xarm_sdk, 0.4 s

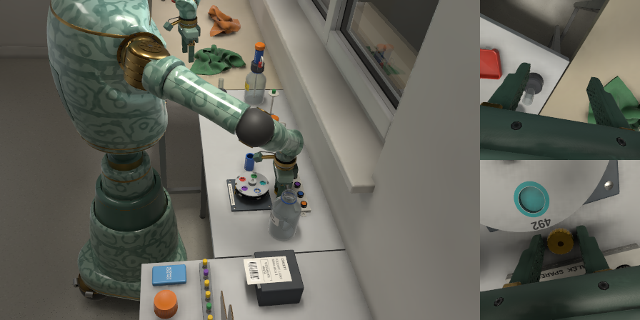R 433 -356 12, 1 1 -100, 32 95 1, 40. L 320 279 196, 0 1 -100, 0 100 1, 70. Camera -139 -1187 1004, 34 67 -66, 92 -38 8
right.set_servo_cartesian([433.3, -355.8, 12.4, 179.4, 0.4, 161.5])
right.set_gripper_position(311)
left.set_servo_cartesian([319.9, 278.5, 196.4, 179.6, 0.1, 180.0])
left.set_gripper_position(542)

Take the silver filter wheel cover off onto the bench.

right.set_servo_cartesian([430.5, -355.1, 47.5, 179.5, 0.4, 161.6])
left.set_servo_cartesian([319.9, 278.6, 196.5, 179.6, 0.2, 180.0])
